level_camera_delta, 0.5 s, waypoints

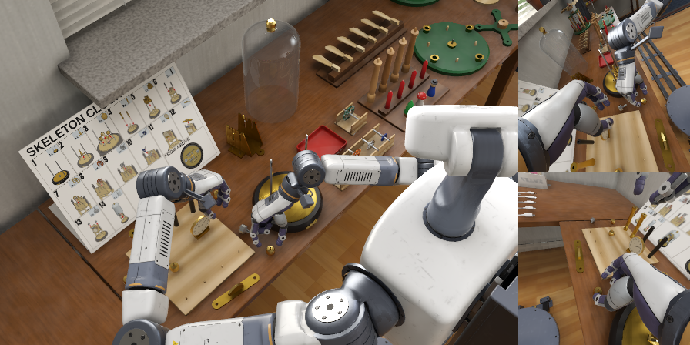R -2 1269 703, 3 91 -41, -100 0 -8, 22, tips 15 21 125, 15 73 126, 6 44 74, -10 40 66, -22 39 59. L -122 1118 709, 16 98 -9, -51 0 -86, 23, tips 15 -28 124, 24 -66 125, 7 -66 125, -10 -40 66, -21 -39 60. Base. Camera 1322, -2 81 59, 100 2 0

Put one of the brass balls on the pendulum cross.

R504537499500500499501t500500500i500500499m500500501r500501500l500500500 L500500500500500500501t500500500i500500500m500500500r500500499l500500500
